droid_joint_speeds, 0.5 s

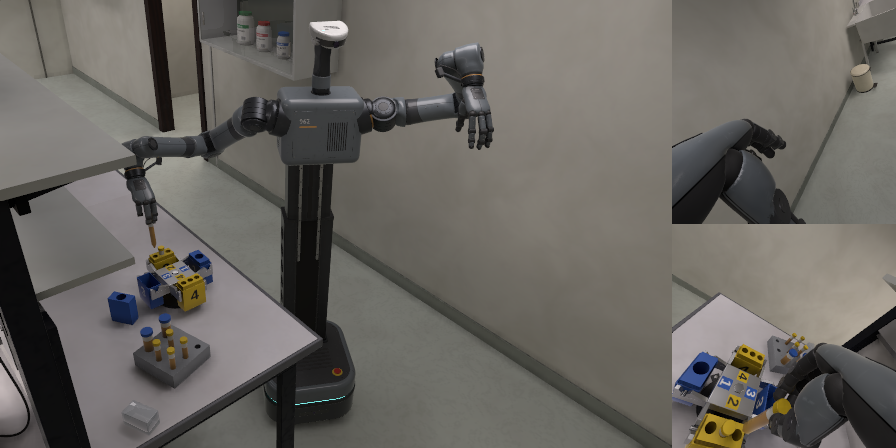R joints -41 33 59 117 86 -85 -47, 221 -590 277, 2 1 -100, 96 28 3, 13, tips 16 31 123, 25 60 124, 6 60 125, -14 43 56. L joints 54 93 -8 114 93 -96 39, 504 336 658, 0 0 -100, -100 0 0, 96, tips 17 13 122, 29 -106 123, 6 -107 125, -18 -107 121. Torso joints 916. Base. Camera 1828 -379 1238, -82 22 -53, 22 97 6

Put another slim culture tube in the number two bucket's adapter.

[0.03, -0.08, -0.14, -0.09, -0.09, 0.10, -0.13, 1.00, 0.000, 0.000, 0.000, 0.000, 0.000, 0.000, 0.000, 0.000, 0.000, 0.000, 0.000, 0.000, 0.00, 0.00, 0.00, 0.00, 0.00, 0.00, 0.00, 0.00, 0.000, 0.000, 0.000, 0.000, 0.000, 0.000, 0.000, 0.000, 0.000, 0.000, 0.000, 0.000, 0.000, 0.000, 0.000, 0.000]
